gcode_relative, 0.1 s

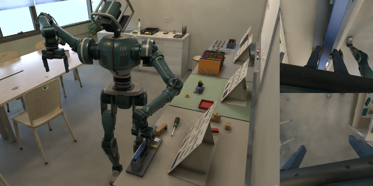R 390 -253 483, 0 0 -100, 0 100 0, 110. L 492 251 107, -19 5 -98, -23 -97 -1, 32. Base. Camera 1439 435 925, -87 -18 -46, -19 98 -3

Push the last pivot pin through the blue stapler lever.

T2 G91 G1 X-4.4 Y2.2 Z12.1 A-0.1 B0.0 C0.9 S35.5
